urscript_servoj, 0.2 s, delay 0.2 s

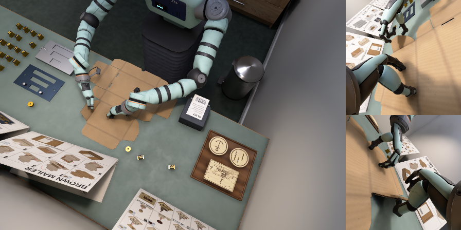R joints 53 33 -27 81 69 -45 -13, 679 -102 41, 45 21 -86, 55 70 46, 30, tips 12 10 91, 13 70 91, 5 37 62. L joints 72 26 -43 63 86 -72 3, 648 29 14, 1 -1 -100, -58 82 -1, 54, tips 11 -4 104, 17 -68 105, 4 -73 105. Torso joints 175. Base. Camera 888 358 1022, -34 -10 -93, -47 88 8
servoj([0.9221, 0.5726, -0.4683, 1.4085, 1.2062, -0.7811, -0.2317]) # right
rq_move(159) # right
set_thumb([0.012, 0.010, 0.091]) # right
set_index([0.013, 0.070, 0.091]) # right
set_middle([0.005, 0.037, 0.062]) # right
servoj([1.2619, 0.4569, -0.7470, 1.1021, 1.5036, -1.2487, 0.0534]) # left
rq_move(83) # left
set_thumb([0.011, -0.004, 0.104]) # left
set_index([0.017, -0.068, 0.105]) # left
set_middle([0.004, -0.073, 0.105]) # left
set_torso([0.175])
set_base([0.000, 0.000, 0.0000])

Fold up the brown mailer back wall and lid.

servoj([0.9718, 0.5732, -0.4621, 1.2900, 1.5862, -0.8140, -0.5056]) # right
rq_move(158) # right
set_thumb([0.015, 0.010, 0.090]) # right
servoj([1.2441, 0.4467, -0.7484, 1.0846, 1.4906, -1.2209, 0.0233]) # left
rq_move(79) # left
set_thumb([0.012, -0.005, 0.104]) # left
set_index([0.018, -0.074, 0.105]) # left
set_middle([0.004, -0.074, 0.105]) # left
set_torso([0.173])
set_base([0.000, 0.000, 0.0001])
